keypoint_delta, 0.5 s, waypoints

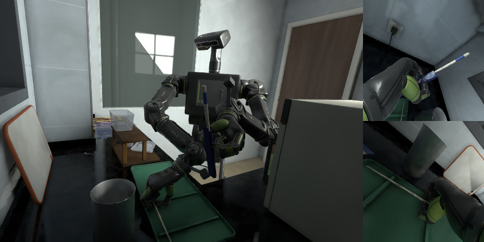R -61 409 500, -21 97 -13, -88 -25 -40, 7, tips 17 32 106, 18 63 108, 7 43 74, -10 40 66, -21 39 60. L 67 140 376, -78 28 -56, -61 -13 78, 9, tips 17 -30 107, 18 -62 108, 6 -45 63, -10 -43 56, -22 -42 51. Base. Camera 1214, 2 23 97, 100 -7 0

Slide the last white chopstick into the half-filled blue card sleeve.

R500500499494497499506501504t501504500i500493500m500500500l500500500 L500499500507504493496502507t501494497i501506497m500500501r500500500l500500500 B500500500
